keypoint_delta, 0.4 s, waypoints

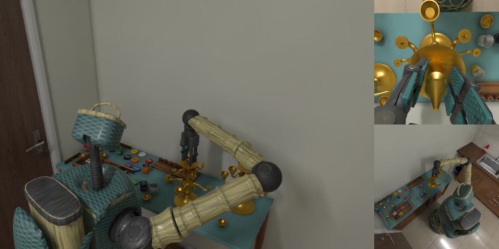R 46 889 1336, 0 100 0, -68 0 73, 36. Camera 1174, 2 46 89, 100 -4 0

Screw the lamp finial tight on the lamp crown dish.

R499500500479501532521501467
